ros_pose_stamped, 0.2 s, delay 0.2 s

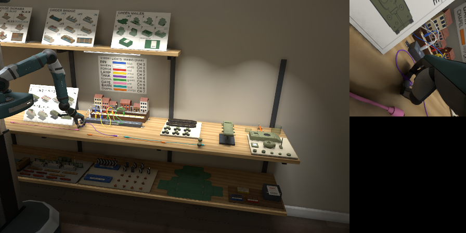R 347 413 0, 30 -7 -95, 21 98 0, 1, tips 18 35 106, 19 57 107, 7 45 63. Base. Camera 1300 -1373 822, -12 93 -35, 99 15 4
pose: {position: {x: 0.3473, y: 0.4129, z: -0.0004}, orientation: {x: 0.105, y: 0.982, z: -0.017, w: 0.156}}
gripper: {position: 0.0011}
thumb: {thumb_x: 0.0178, thumb_y: 0.0353, thumb_z: 0.1059}
index: {index_x: 0.0189, index_y: 0.0575, index_z: 0.1074}
middle: {middle_x: 0.0067, middle_y: 0.0453, middle_z: 0.0630}
base: {forward: 0.0000, left: 0.0000, turn_left: 0.000}

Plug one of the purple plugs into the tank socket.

pose: {position: {x: 0.3491, y: 0.4118, z: -0.0030}, orientation: {x: 0.070, y: 0.979, z: -0.009, w: 0.193}}
gripper: {position: 0.0015}
thumb: {thumb_x: 0.0175, thumb_y: 0.0339, thumb_z: 0.1059}
index: {index_x: 0.0185, index_y: 0.0585, index_z: 0.1072}
middle: {middle_x: 0.0067, middle_y: 0.0452, middle_z: 0.0621}
